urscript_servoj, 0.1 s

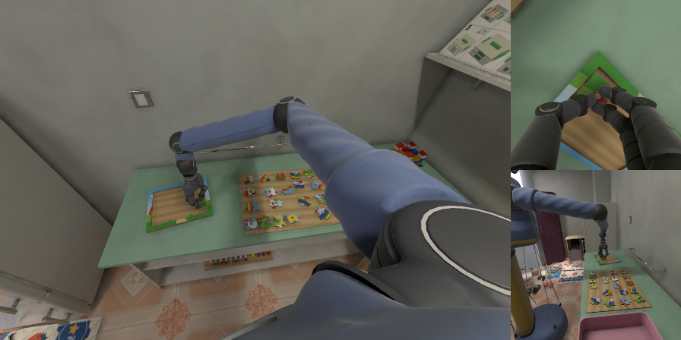R joints 77 26 -100 85 -73 -12 31, 792 -105 70, 1 0 -100, -46 89 -1, 0, tips 0 -11 176, 15 13 178, -15 2 176. Torso joints 822. Base. Head -31 45. Camera 128 -47 900, 60 -36 -71, -51 -86 0
servoj([1.3366, 0.4593, -1.7474, 1.4896, -1.2691, -0.2022, 0.5442])
rq_move(255)
set_thumb([0.000, -0.011, 0.176])
set_index([0.015, 0.013, 0.178])
set_middle([-0.015, 0.002, 0.176])
set_torso([0.822])
set_base([0.000, 0.000, 0.0000])
set_head([-0.5370, 0.7863])

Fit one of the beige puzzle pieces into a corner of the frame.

servoj([1.3264, 0.4601, -1.7452, 1.4892, -1.2653, -0.2095, 0.5680])
set_thumb([0.000, -0.004, 0.173])
set_index([0.015, 0.003, 0.174])
set_middle([-0.015, 0.000, 0.175])
set_base([0.000, 0.000, -0.0002])
